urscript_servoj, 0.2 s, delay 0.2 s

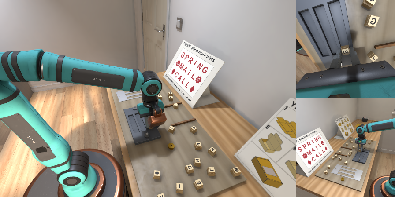R joints -7 -16 125 0 71 83, 473 51 868, 0 0 -100, 97 24 0, 26. Camera 424 -503 1419, 6 81 -58, 100 -9 -2
servoj([-0.1223, -0.2798, 2.1735, -0.0010, 1.2445, 1.4517])
rq_move(195)

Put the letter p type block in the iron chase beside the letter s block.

servoj([-0.1177, -0.2816, 2.1484, -0.0011, 1.2725, 1.4558])
